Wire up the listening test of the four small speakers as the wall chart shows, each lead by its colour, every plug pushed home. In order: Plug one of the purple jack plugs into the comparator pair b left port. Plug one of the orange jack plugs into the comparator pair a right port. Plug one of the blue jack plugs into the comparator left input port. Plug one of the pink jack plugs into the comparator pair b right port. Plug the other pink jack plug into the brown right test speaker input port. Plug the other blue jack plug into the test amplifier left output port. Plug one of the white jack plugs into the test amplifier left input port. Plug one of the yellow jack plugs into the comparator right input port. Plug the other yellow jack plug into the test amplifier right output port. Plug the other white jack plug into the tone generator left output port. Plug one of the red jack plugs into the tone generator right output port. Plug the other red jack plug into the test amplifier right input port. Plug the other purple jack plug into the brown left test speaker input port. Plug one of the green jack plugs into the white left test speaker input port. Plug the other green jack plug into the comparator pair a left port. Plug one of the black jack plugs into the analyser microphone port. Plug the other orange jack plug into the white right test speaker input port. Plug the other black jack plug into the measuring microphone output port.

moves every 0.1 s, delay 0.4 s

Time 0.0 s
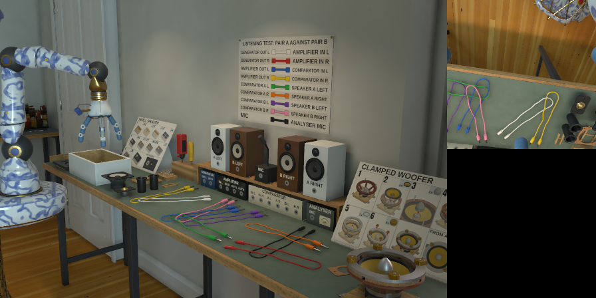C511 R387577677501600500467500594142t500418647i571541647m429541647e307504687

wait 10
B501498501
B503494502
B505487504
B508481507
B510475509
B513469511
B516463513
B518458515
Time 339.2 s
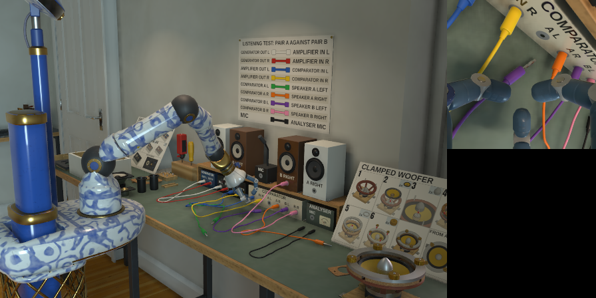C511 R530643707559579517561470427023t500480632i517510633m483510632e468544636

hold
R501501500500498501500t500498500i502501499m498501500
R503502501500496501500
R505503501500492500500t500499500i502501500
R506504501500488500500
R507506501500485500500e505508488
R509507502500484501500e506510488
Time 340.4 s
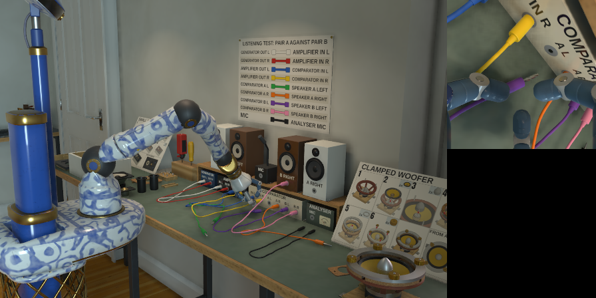C511 R534647709552580531579470446027t500479632i519511633m481511632e470547632

R502505500
R501503501
hold
hold
R500502499500499500500
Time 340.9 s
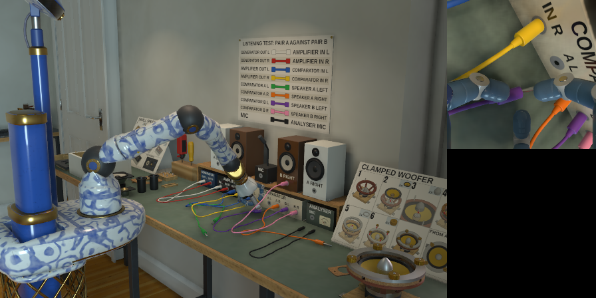C511 R537651710546580539586470459027t500479632i519511633m481511632e473552630

R500505499
R500508499
R500510499499500500500
R500509499499502500500
R500505500500506500500
R500502500500511500500
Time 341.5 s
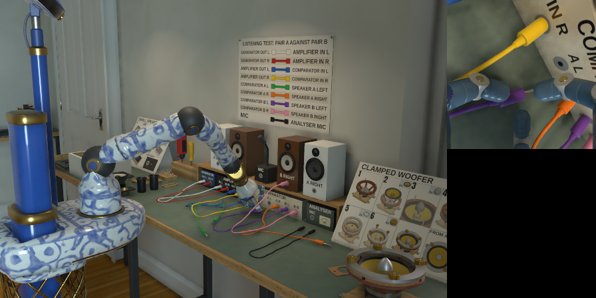C511 R537653710546580539587470460027t500479632i519511633m481511632e473553630

R500501500500515500500
R500500500500517500500
R500499499500518500500
R500499500500518500500
R500500500499517500500e501505513
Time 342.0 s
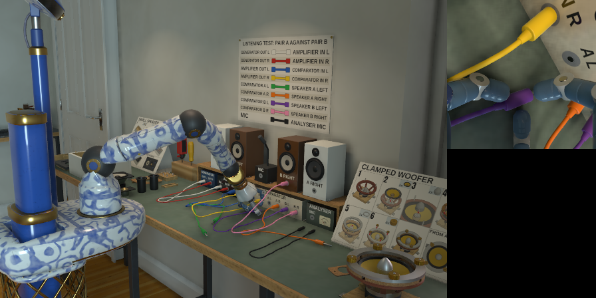C511 R537657709549580534583470452027t500479632i519511633m481511632e474556632

R500502500499514500500
R501503500499510499500
R501503500500506499500
R500503500
Rt500499501
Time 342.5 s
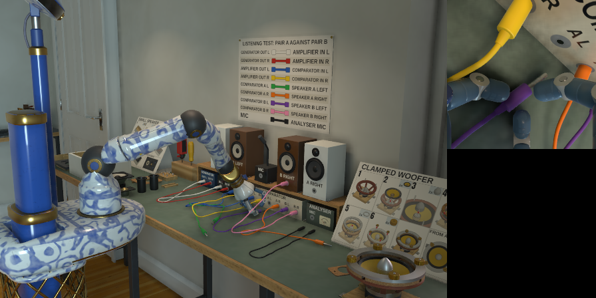C511 R537657708557580517563471428027t500479632i519511633m481511632e475557638

hold
R500502500499500500500
hold
Rt500503501i497499500m502499501
Rt500505500i495498500m504497500
hold
R501502499t500505500i495497500m504497500
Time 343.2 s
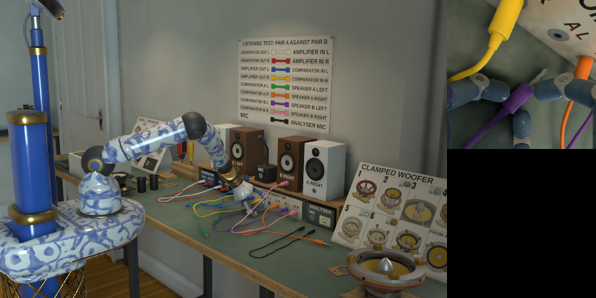C511 R537658708559580512556470422027t500479633i519511633m482511632e475559641

Rt500504500i496497500m504498500
Rt500501500i496497500m504498500
Ri499499499m501499499
Rt500502498i496497497m504497497
Rt500504497i494497496m505497496
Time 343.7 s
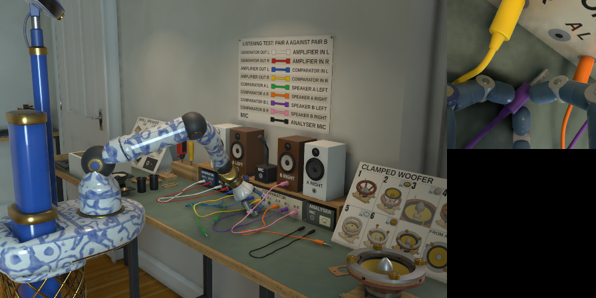C511 R537658708559580511556470423016t500484633i514508633m485508633e475559641

hold
hold
hold
R500498500t500505497i495497498m507496496
R500494500t500506497i495497498m507495495
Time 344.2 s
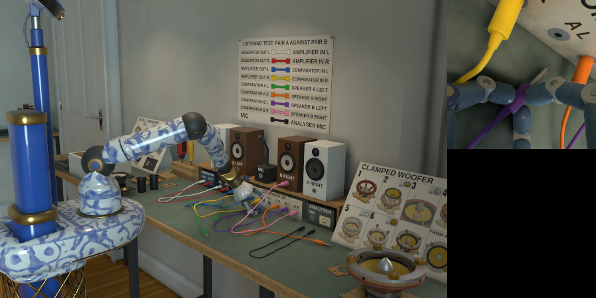C511 R537658708559580511556470423013t500485633i511506631m487508632e475559641

R498488499500499500500m507495495
R496481498
R494474496500498500500t500505498i499499500m505495497
R492468494500497500500t500505497
R489461493500496500500i499499500m505495496e486471482
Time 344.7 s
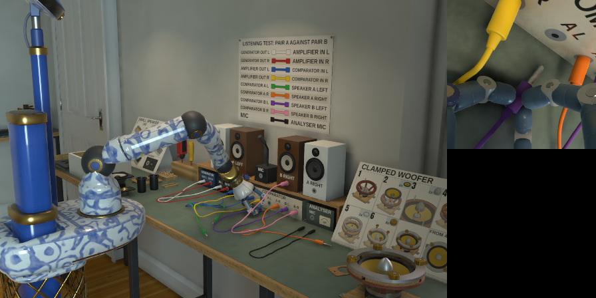C511 R537656708559580511556470423010t500485633i508504629m488509632e474558641

R487456491500495500500i498499499m506495495e482468479
R485453490500494499500t500506496i497498499m507494495e477465479
R483453490500494499500e474465479
R482454492500494500500
R482457495500494500500m507494494
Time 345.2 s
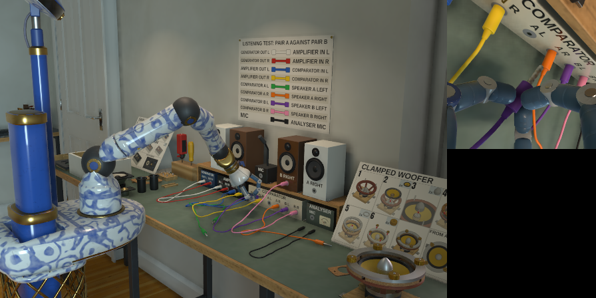C511 R533639705559580515560470426009t500485633i507504629m488509633e469546635

R479463501500494500500
R476469507501493500500
R473475515501493499500
R471482522500494499500
R470491529500494500500i498499499m506494495e495496509
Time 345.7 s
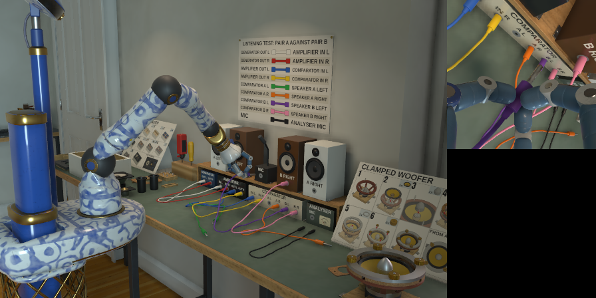C511 R523614701558578522567469433009t500485633i507504630m488509633e455527625

R472499534500493500500t500505497i499500500m505495496
R477506536501493499500
R481512538501493499500
R488518537501493500500
R495523536501494500500t500505496i498499499m506494495
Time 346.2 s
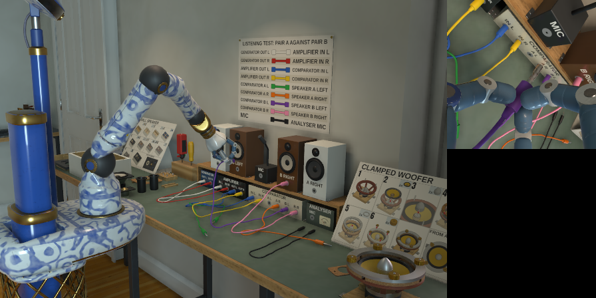C511 R508605713556577530575468442009t500485633i507504630m488509633e446520626

R501526535501494499500t500506496i497499498m506494494
R506527533501494499500m507493494e524529524
R509524529501495500500e521528520
R510520524501497500500e515524518
R508514519501498499500i498499500e510518514
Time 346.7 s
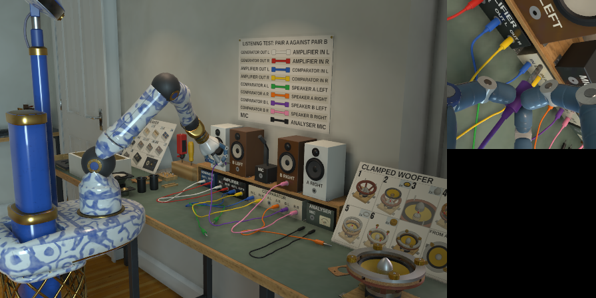C511 R501614733553576537581468451009t500485633i507504629m488509633e453526638

R508510514501498499500
R507505508
R505502504i500499501m505494495
Rt500505497
R501500500i501500501
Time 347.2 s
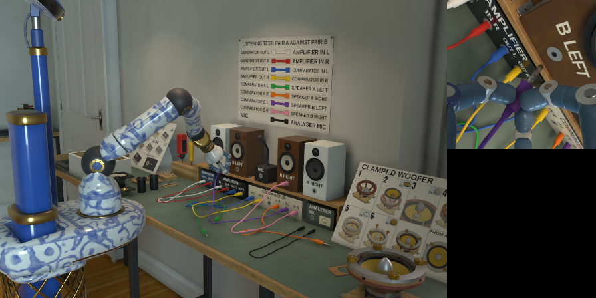C511 R505625747551576541584467456009t500485633i506504629m488509633e462539649

Rm504494495
hold
hold
R501499501501503498500
R502497502503505495500
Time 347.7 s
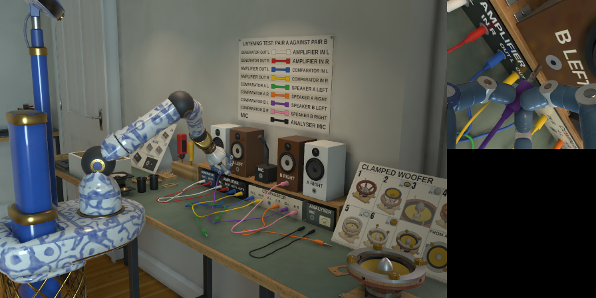C511 R507626749551575542584467457009t500485633i507504629m488509633e464542651

R502497502504506495500
R503497502503505495500
R502499501502503497500
R500500500
hold
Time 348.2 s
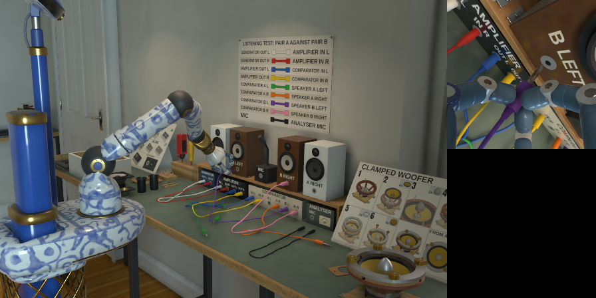C511 R508625750556572541580465452009t500485633i507504629m488509633e463541652

hold
hold
R501499501499500501500
R502499502499499501500
R502499503499499501500
R503500503
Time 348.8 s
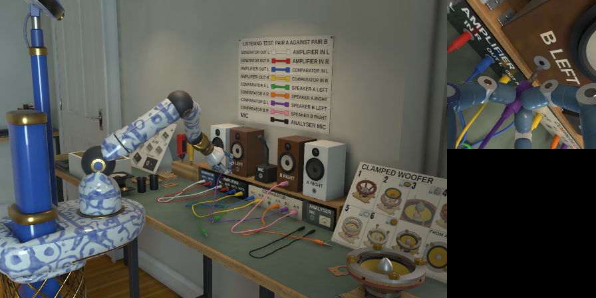C511 R508625750560569541577464448009t500485633i507504629m488509633e463542654

R504500503
R504500503
R503499503
hold
R501499501
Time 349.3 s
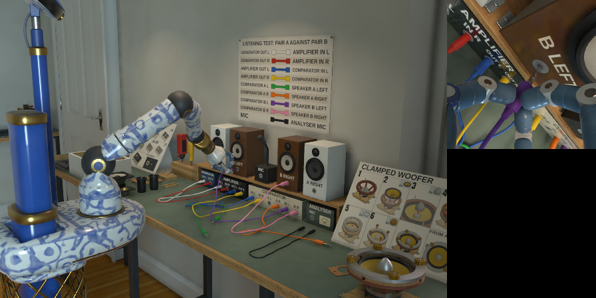C511 R509625751559570540578464449009t500485633i507504629m488509633e463542654

hold
R500500500
hold
hold
R500500500501497499500t500506496i499499500m505493495
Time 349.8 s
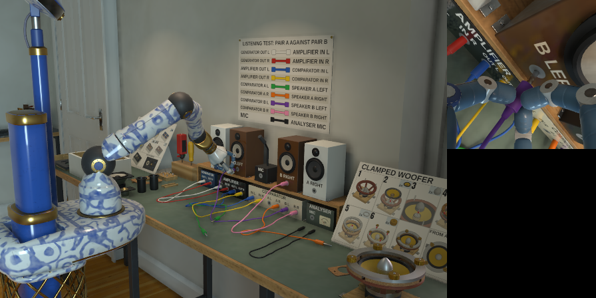C511 R511625752559570540578464449009t500485633i507504629m488509633e463543655

R500500500501494498500t500507495i497498499m507492494
R501500500501494498500
R502500501502495499500
R504500503
R505500504t500509494i497497498m510492493
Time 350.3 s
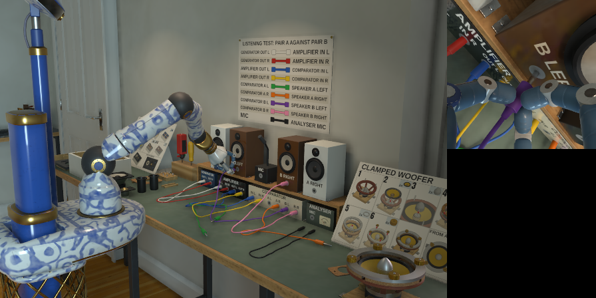C511 R511625752559569542579464450009t500485633i507504629m488509633e463543655

R505500504t500510493i496497497m511492491
R504500504i496497497m512491490
R503500502500500499500
Ri496497498
Ri497497499
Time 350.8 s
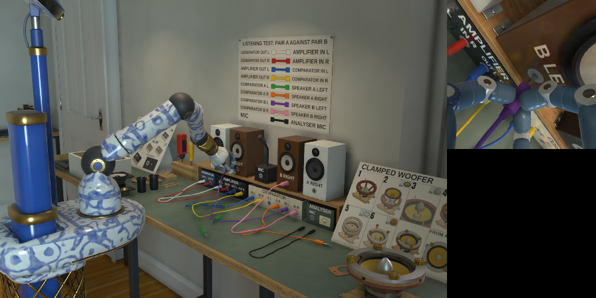C511 R512625753557568547581463455009t500485633i506504629m487508633e464543653

hold
R501500500
R500501500t500508494i498498499m510493493
Rt500503498i499499500m503498498
Rt500499500i501500500m499500500
Rt500498500i501501500m499501500
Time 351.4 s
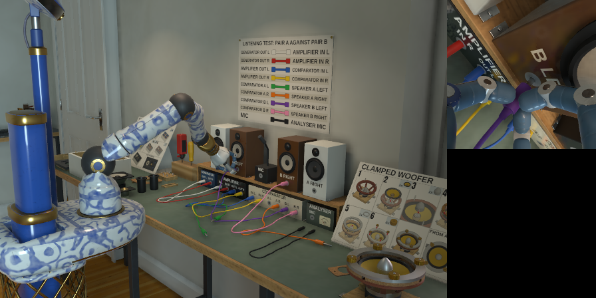C511 R512625754557567547581463455008t500485633i505503628m487508633e464544654

Rt500497500i502501500m498501500
Rt500497500i503502500m497501500
Rt500495500i506504501m495502500
Rt500498500i508505503m497501500
Rt500499499i507504503
Rt500501499i506503503
hold
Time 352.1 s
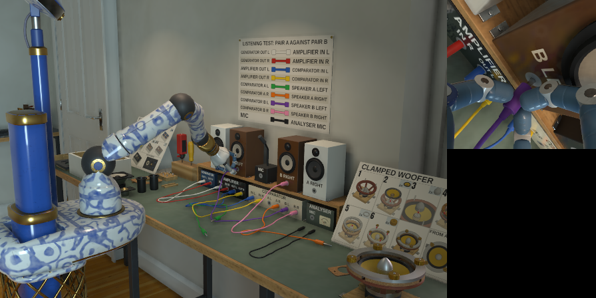C511 R513625754557567547581463455013t500482633i507504628m486509633e464544654

R498500498501500499500
R496500497503500497500
R495500495505500494500i501500501
R493502495506500493500
R494501495505500494500
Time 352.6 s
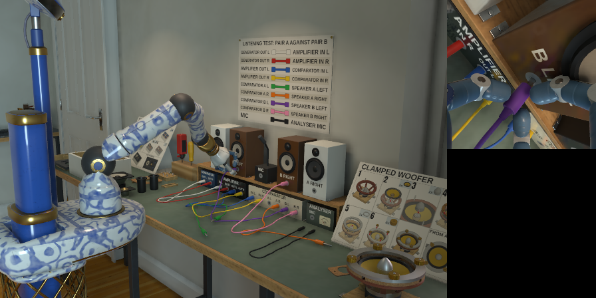C511 R513625754557567547581463455023t500480633i516509632m483510633e464544654

R495500497504499495500
hold
hold
hold
hold
